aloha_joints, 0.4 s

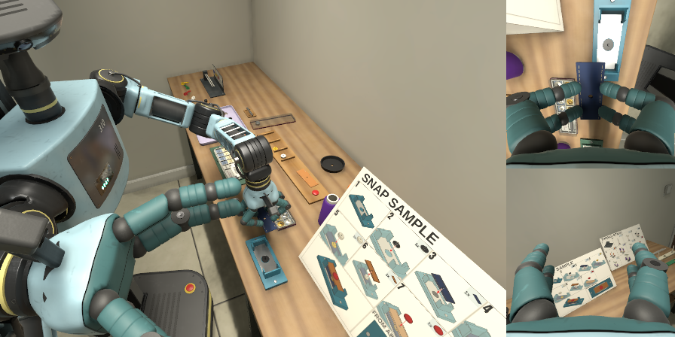R joints 21 51 47 142 -119 89 -58, 408 -394 491, 100 -3 -7, -5 -97 -22, 112, tips 19 -66 131, 19 66 131, -19 66 131, -19 -66 131. L joints 61 9 -66 89 -124 102 -94, 466 -26 87, 9 -4 -99, -95 -31 -7, 20, tips 19 18 109, 19 -18 109, -19 -18 109, -19 18 109. Torso joints 647. Base. Camera 433 -515 703, 2 75 -66, 100 -6 -4
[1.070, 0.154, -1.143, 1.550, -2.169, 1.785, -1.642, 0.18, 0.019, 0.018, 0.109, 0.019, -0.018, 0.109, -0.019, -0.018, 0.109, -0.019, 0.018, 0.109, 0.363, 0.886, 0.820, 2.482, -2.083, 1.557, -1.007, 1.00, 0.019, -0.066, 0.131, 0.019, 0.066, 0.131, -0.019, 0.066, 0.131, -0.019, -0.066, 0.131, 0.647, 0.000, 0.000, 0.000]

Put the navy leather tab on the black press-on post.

[1.074, -0.130, -1.223, 1.150, -2.199, 1.702, -1.709, 0.05, 0.019, 0.014, 0.106, 0.019, -0.012, 0.105, -0.019, -0.012, 0.105, -0.019, 0.011, 0.105, 0.366, 0.890, 0.816, 2.484, -2.082, 1.557, -1.003, 1.00, 0.019, -0.066, 0.131, 0.019, 0.066, 0.131, -0.019, 0.066, 0.131, -0.019, -0.066, 0.131, 0.647, 0.000, 0.000, 0.000]
